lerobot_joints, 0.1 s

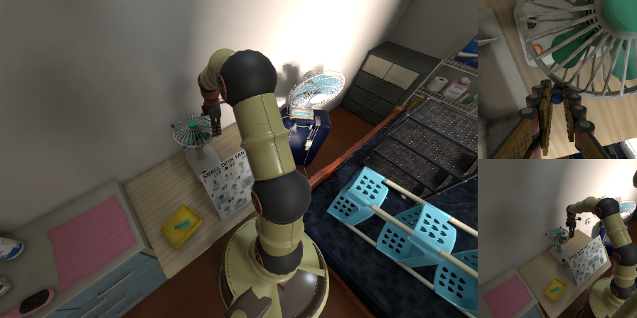R joints 18 18 25 82 0 55 -91, 617 -190 282, 0 0 -100, 95 -30 0, 13. Torso joints 244. Base. Camera 34 143 966, 44 -37 -82, -64 -77 0
{"j1.pos": 18.0, "j2.pos": 17.5, "j3.pos": 25.0, "j4.pos": 82.4, "j5.pos": -0.1, "j6.pos": 54.9, "j7.pos": -90.6, "grip.pos": 10, "t1.pos": 244.2, "forward.pos": 0.0, "left.pos": 0.0, "turn_left.pos": 0.0}

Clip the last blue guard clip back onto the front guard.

{"j1.pos": 18.0, "j2.pos": 17.6, "j3.pos": 25.2, "j4.pos": 82.6, "j5.pos": -0.2, "j6.pos": 54.4, "j7.pos": -90.5, "grip.pos": 0, "t1.pos": 244.2, "forward.pos": 0.1, "left.pos": 0.0, "turn_left.pos": 0.0}
